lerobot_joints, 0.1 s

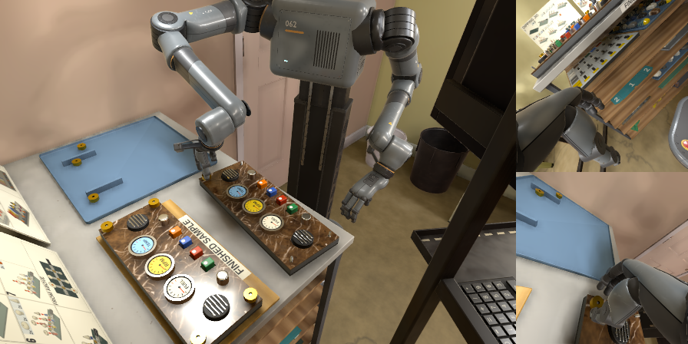R joints 77 47 -90 100 98 -103 -158, 483 -172 942, 0 1 -100, -70 -72 -1, 34, tips 17 21 124, 26 72 125, 6 72 125, -13 40 66. L joints -52 17 -9 132 32 -47 -37, 252 251 782, 0 -1 -100, -87 50 0, 80, tips 17 2 123, 28 -94 124, 6 -95 125, -17 -96 121. Torso joints 735. Base. Camera 1131 313 1533, -72 -35 -60, -44 90 1
{"right_j1.pos": 77.3, "right_j2.pos": 47.2, "right_j3.pos": -89.9, "right_j4.pos": 100.1, "right_j5.pos": 98.4, "right_j6.pos": -103.2, "right_j7.pos": -157.8, "right_grip.pos": 36, "right_thumb_x.pos": 16.7, "right_thumb_y.pos": 21.0, "right_thumb_z.pos": 123.9, "right_index_x.pos": 25.8, "right_index_y.pos": 71.7, "right_index_z.pos": 124.7, "right_middle_x.pos": 5.6, "right_middle_y.pos": 71.6, "right_middle_z.pos": 124.9, "right_ring_x.pos": -13.1, "right_ring_y.pos": 39.9, "right_ring_z.pos": 66.3, "left_j1.pos": -52.3, "left_j2.pos": 17.1, "left_j3.pos": -8.8, "left_j4.pos": 132.2, "left_j5.pos": 32.3, "left_j6.pos": -46.9, "left_j7.pos": -37.0, "left_grip.pos": 83, "left_thumb_x.pos": 16.6, "left_thumb_y.pos": 1.5, "left_thumb_z.pos": 123.4, "left_index_x.pos": 27.9, "left_index_y.pos": -94.4, "left_index_z.pos": 124.5, "left_middle_x.pos": 5.6, "left_middle_y.pos": -95.2, "left_middle_z.pos": 124.6, "left_ring_x.pos": -17.0, "left_ring_y.pos": -95.6, "left_ring_z.pos": 121.1, "t1.pos": 735.2, "forward.pos": 0.0, "left.pos": 0.0, "turn_left.pos": 0.0}

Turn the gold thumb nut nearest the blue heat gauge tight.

{"right_j1.pos": 79.3, "right_j2.pos": 47.4, "right_j3.pos": -93.6, "right_j4.pos": 105.0, "right_j5.pos": 91.6, "right_j6.pos": -102.6, "right_j7.pos": -167.8, "right_grip.pos": 35, "right_thumb_x.pos": 16.8, "right_thumb_y.pos": 21.1, "right_thumb_z.pos": 123.9, "right_index_x.pos": 25.5, "right_index_y.pos": 71.6, "right_index_z.pos": 124.7, "right_middle_x.pos": 5.6, "right_middle_y.pos": 71.6, "right_middle_z.pos": 124.9, "right_ring_x.pos": -13.3, "right_ring_y.pos": 40.0, "right_ring_z.pos": 66.0, "left_j1.pos": -52.2, "left_j2.pos": 17.1, "left_j3.pos": -8.8, "left_j4.pos": 132.0, "left_j5.pos": 32.2, "left_j6.pos": -46.8, "left_j7.pos": -37.0, "left_grip.pos": 84, "left_thumb_x.pos": 16.2, "left_thumb_y.pos": 1.4, "left_thumb_z.pos": 123.5, "left_index_x.pos": 27.9, "left_index_y.pos": -94.5, "left_index_z.pos": 124.5, "left_middle_x.pos": 5.6, "left_middle_y.pos": -94.5, "left_middle_z.pos": 124.6, "left_ring_x.pos": -16.5, "left_ring_y.pos": -95.5, "left_ring_z.pos": 121.1, "t1.pos": 736.6, "forward.pos": 0.0, "left.pos": 0.0, "turn_left.pos": 0.0}
